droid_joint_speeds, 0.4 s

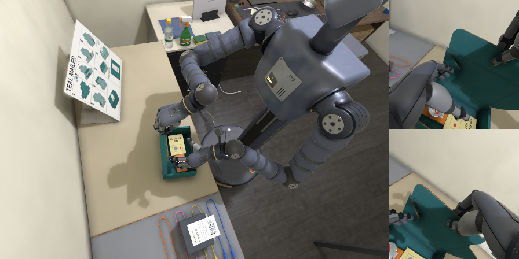R joints 56 16 -58 110 11 -102 63, 568 -27 1074, 24 -1 -97, 97 -8 24, 0, tips 15 39 124, 19 52 126, 4 51 124, -12 47 121, -27 49 109. L joints 9 19 -31 121 3 -57 88, 521 33 985, 35 -74 -57, -90 -43 0, 95, tips 15 7 124, 21 -105 124, 4 -101 125, -12 -101 122, -27 -101 104. Torso joints 771. Base. Camera 669 267 1747, -28 -35 -90, -90 42 12

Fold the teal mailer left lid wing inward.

[0.00, 0.00, 0.00, 0.00, 0.00, 0.00, 0.00, 1.00, 0.000, 0.000, 0.000, 0.000, 0.000, 0.000, 0.000, 0.000, 0.000, 0.000, 0.000, 0.000, 0.000, 0.000, 0.000, 0.00, 0.00, 0.00, 0.00, 0.00, 0.00, 0.00, 0.02, 0.000, 0.000, 0.000, -0.001, 0.006, 0.003, 0.000, 0.000, 0.000, 0.000, 0.000, 0.000, 0.000, 0.000, 0.000, 0.000, 0.000, 0.000, 0.000]
